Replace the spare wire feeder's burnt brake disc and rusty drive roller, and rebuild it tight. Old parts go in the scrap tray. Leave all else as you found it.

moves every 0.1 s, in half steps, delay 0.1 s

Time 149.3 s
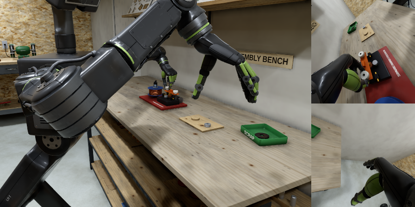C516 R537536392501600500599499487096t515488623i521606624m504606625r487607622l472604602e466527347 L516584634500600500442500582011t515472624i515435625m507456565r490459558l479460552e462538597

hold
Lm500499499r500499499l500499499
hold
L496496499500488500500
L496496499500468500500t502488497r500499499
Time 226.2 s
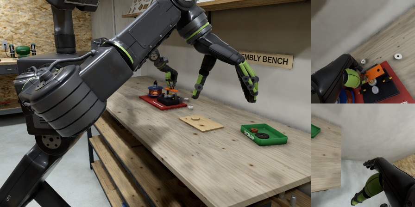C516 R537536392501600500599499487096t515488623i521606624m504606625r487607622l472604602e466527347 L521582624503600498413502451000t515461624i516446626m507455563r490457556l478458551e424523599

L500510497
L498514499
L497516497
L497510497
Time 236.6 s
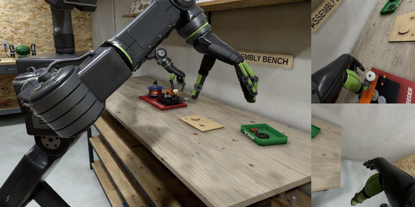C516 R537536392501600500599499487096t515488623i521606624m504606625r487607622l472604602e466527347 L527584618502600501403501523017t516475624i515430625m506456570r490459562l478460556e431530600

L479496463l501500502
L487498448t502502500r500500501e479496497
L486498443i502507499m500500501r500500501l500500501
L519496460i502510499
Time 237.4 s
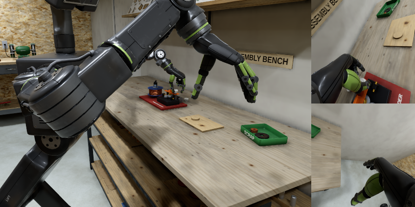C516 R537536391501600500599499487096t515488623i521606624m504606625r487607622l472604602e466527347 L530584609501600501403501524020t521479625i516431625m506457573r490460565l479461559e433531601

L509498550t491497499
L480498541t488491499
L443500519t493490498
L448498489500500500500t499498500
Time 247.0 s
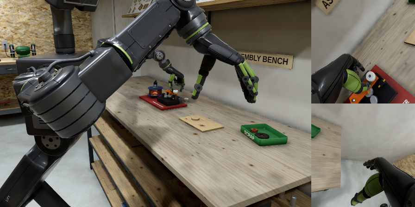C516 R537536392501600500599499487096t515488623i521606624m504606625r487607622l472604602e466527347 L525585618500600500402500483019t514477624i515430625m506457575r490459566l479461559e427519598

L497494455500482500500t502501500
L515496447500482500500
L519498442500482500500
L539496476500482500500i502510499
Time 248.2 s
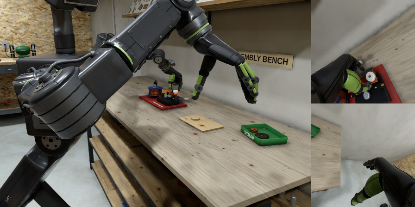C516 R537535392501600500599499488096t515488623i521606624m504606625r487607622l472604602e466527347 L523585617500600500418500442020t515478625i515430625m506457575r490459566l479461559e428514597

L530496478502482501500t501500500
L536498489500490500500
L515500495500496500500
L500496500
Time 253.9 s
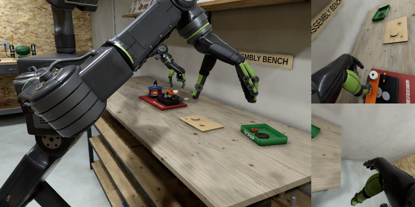C516 R537536392501600500599499487096t515488623i521606624m504606625r487607622l472604602e466527347 L530579619500600499405500532035t516488624i515420625m506456572r490459565l479461558e439531601

L514500523501464498500i500499500r500500501l500500501
L513500525501464498500
L513500525500466500500
L514500523500466500500
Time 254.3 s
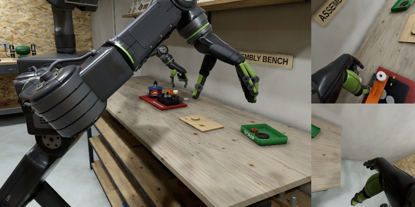C516 R537536392501600500599499487096t515488623i521606624m504606625r487607622l472604602e466527347 L533580624500600499400500506035t516488624i515419625m506457574r490460566l479461559e440530601

L514500523503464500500
L514498523503464500500
L514500523501466498500
L514500523500466500500
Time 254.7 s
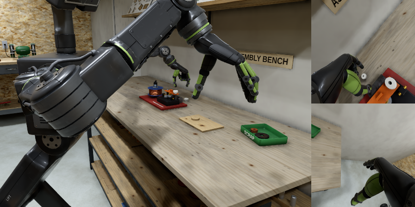C516 R537536392501600500599499487096t515488623i521606624m504606625r487607622l472604602e466527347 L537581630500600500402500480035t516488624i515419625m506457574r490459566l479461559e442531601

L514502523500464500500
L514502523501464498500
L513504522503464500500
L512506523502464501500
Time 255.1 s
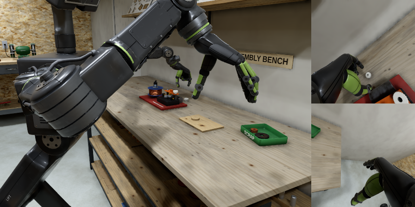C516 R537536392501600500599499487096t515488623i521606624m504606625r487607622l472604602e466527347 L540582635500600500411500454035t516488624i515419625m506457574r490459566l479461559e446534600

L514510523500466500500
L514514523500466500500
L514518523501464498500
L514532523503466500500
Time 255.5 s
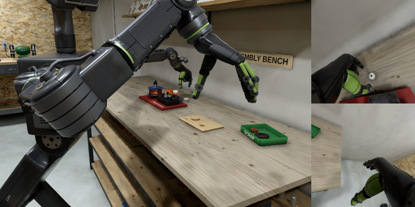C516 R537536392501600500599499487096t515488623i521606624m504606625r487607622l472604602e466527347 L543585640500600499424500435035t516488624i515419625m506457574r490459566l479461559e451538600

L511544520502470501500
L508548512500480500500
L502544504501490498500
L497524500
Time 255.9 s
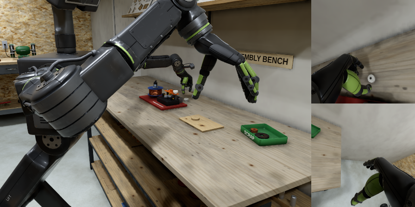C516 R537536392501600500599499487096t515488623i521606624m504606625r487607622l472604602e466527347 L546596644500600500438500422035t516488624i515419625m506457574r490459566l479461559e458544598

hold
L497496497
hold
L498500499t499495500i500505500
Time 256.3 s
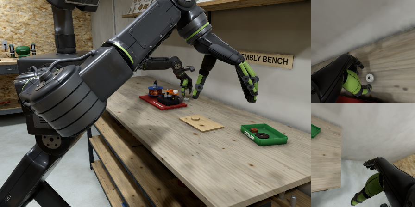C516 R537536391501600500599499487096t515488623i521606624m504606625r487607622l472604602e466527347 L546597644500600500438500422035t516488624i515419625m506457574r490459566l479461559e458544598

L497512497
L495526496t500495500i500505500
L495530496t500496500i500505500
L497528497t500497500i500505500
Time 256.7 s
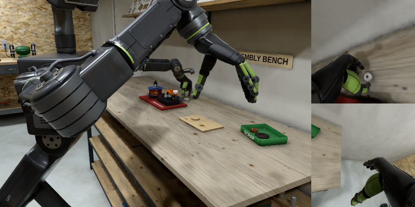C516 R537536392501600500599499487096t515488623i521606624m504606625r487607622l472604602e466527347 L546602644500600500438500422026t515482624i515425625m506457574r490459566l479461559e458545598

L500520497t500497500i500504500
L500512497t500496500i500504500
L497504497t500496500i500504500
Lt500496500i500504500
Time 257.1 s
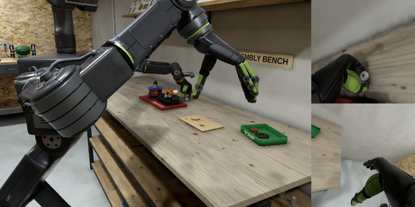C516 R537536392501600500599499487096t515488623i521606624m504606625r487607622l472604602e466527347 L546606644500600500438500422019t515478624i515431625m506457574r490459566l479461559e459546598

Lt500496500i500504500
L498496499t500496500i500504500
Lt500496500i500504500
Lt500499500i500505500
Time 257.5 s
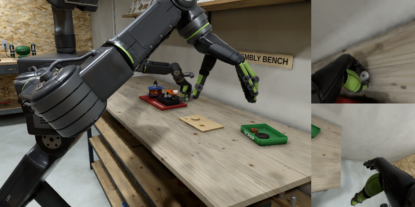C516 R537536392501600500599499487096t515488623i521606624m504606625r487607622l472604602e466527347 L546606644500600500438500422014t515474624i515434626m507457574r490459566l479461559e459546598

Lt500497499i500504499
Lt500492498i501507498m500500498r500500498l500500498
Lt501488497i502510497m500500497r500500497l501500497
Lm500500497
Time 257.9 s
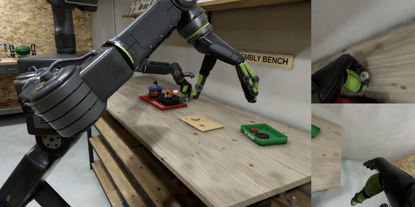C516 R537536392501600500599499487096t515488623i521606624m504606625r487607622l472604602e466527347 L546606644500600500438500422012t515473624i516436625m507457572r490459564l479461558e459546598

Lt501488498i501511497m500500497r500500497l501499497
Lm500500497r500500497
L498492499m500500497l500500498
L494468498t501489497m500500497r500500497l500500498
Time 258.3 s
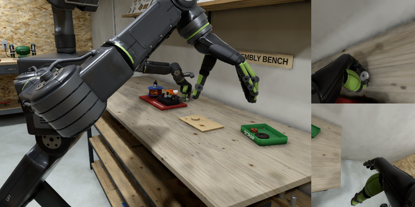C516 R537536392501600500599499487096t515488623i521606624m504606625r487607622l472604602e466527347 L546605644500600500438500422012t515473625i515436625m507456568r491460560l479460555e459546598

L490442496500496500500
L471424491500486500500m500500497r499499497l500499498
L452420485500478500500
L438432480500472500500m500500497l500499498
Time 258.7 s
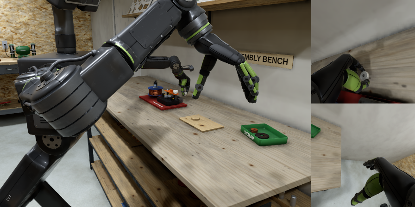C516 R537536392501600500599499487096t515488623i521606624m504606625r487607622l472604602e466527347 L540591642500600500445501416012t515473624i515436625m507456565r490459557l479460552e452539600

L432448478499466502500
L431458479499464502500m500499498r500499499l500499499e456464504
L431464479499466502500e456468502
L432470478499468502500
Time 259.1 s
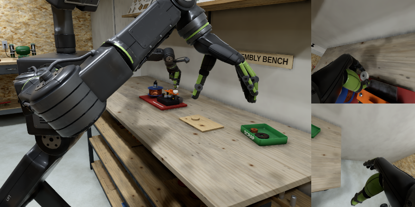C516 R537536392501600500599499487096t515488623i521606624m504606625r487607622l472604602e466527347 L526582638500600500468501405012t515473624i515436625m507456563r490458556l478458551e441530600

L436476479499470502500
L455498485500476500500
L474518490500486500500
L488518495499494502500
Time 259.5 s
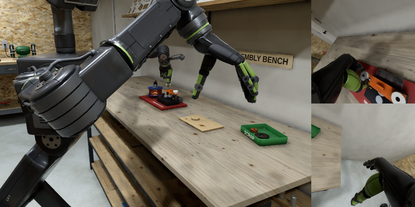C516 R537536391501600500599499487096t515488623i521606624m504606625r487607622l472604602e466527347 L516581635500600501484501401012t515473624i515436625m507455562r490458556l478458551e436525600

hold
hold
hold
L498494496
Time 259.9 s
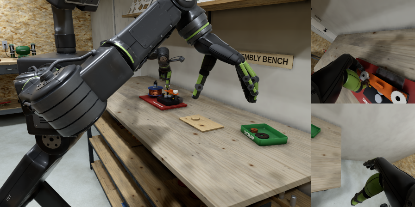C516 R537536392501600500599499487096t515488623i521606624m504606625r487607622l472604602e466527347 L516582635500600500485500401012t515473624i515436625m507455562r490458556l478458551e436525600

L500496494
L500500494
L498506496
L497508497
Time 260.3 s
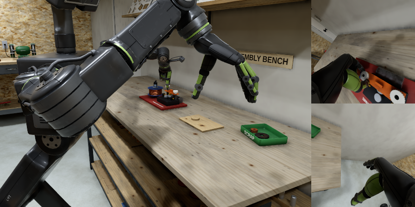C516 R537536392501600500599499487096t515488623i521606624m504606625r487607622l472604602e466527347 L516583634500600500485500401012t515473624i515436625m507455562r490458556l478458551e436525600

L498508499
L498504499
hold
hold
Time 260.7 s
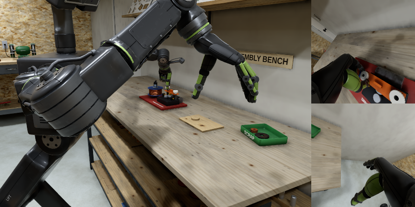C516 R537536392501600500599499487096t515488623i521606624m504606625r487607622l472604602e466527347 L516585634500600500485500401012t515472624i515435625m507455562r490458556l478458551e436525600

L497498497500532500500
L497498497500562500500
L497498497500572500500
L498498496498574499500t499490498r500499499
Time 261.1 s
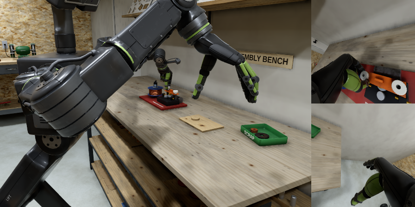C516 R537536392501600500599499487096t515488623i521606624m504606625r487607622l472604602e466527347 L516585634499600500451500413012t516472624i515435625m507455562r490458556l478458551e429521599

L500500497498576499500
L500500497500574500500
L498498499500570500500e485522502
L498500499500570500500
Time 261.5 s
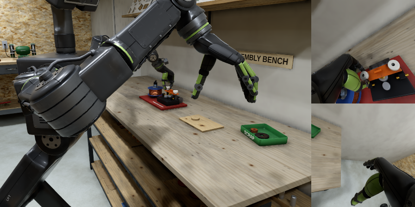C516 R537536391501600500599499487096t515488623i521606624m504606625r487607622l472604602e466527347 L516585634499600500413499450012t515472624i515435625m507455562r490457556l478458551e424521598

L498500499498570499500
L498500499500572500500
L500500497500576500500
L500500497500574500500
